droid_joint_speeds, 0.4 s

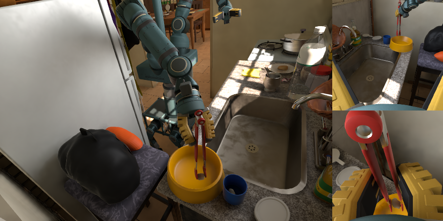R joints 56 37 21 75 79 -20 81, 579 -736 1089, 53 -63 -57, -76 -65 0, 20. L joints 7 7 1 140 89 63 21, 415 55 1209, 32 -95 -7, -94 -31 -14, 87. Torso joints 153. Camera 704 -1010 1405, -49 64 -59, 85 51 -15

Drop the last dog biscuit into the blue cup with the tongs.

[-0.22, 0.26, 0.16, -0.51, 0.57, -0.21, -0.78, 0.84, 0.00, -0.01, 0.00, 0.01, 0.00, 0.00, 0.00, 0.00, 0.000]
